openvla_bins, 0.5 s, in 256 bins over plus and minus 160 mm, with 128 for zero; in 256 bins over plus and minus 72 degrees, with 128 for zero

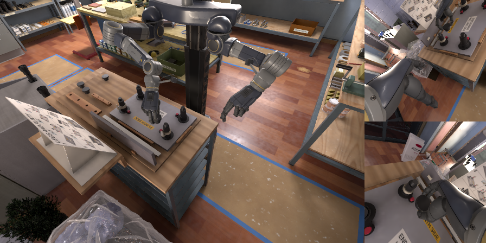R -128 -20 873, 4 67 74, -15 74 -66, 41, tips 15 17 124, 24 74 125, 6 74 125, -10 43 56, -22 42 51. L 223 -34 740, 4 66 75, 92 -32 24, 96, tips 15 12 123, 23 -106 124, 6 -106 125, -10 -40 66, -22 -39 60. Base. Camera 1605, -4 -67 -75

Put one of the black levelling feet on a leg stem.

143 117 91 127 106 104 70 128 128 128 128 128 128 128 128 128 128 128 128 128 128 128 128 128 128 128 128 128 255 128 128 128 128 128 128 128 128 128 128 128 128 128 128 128 128 128 128
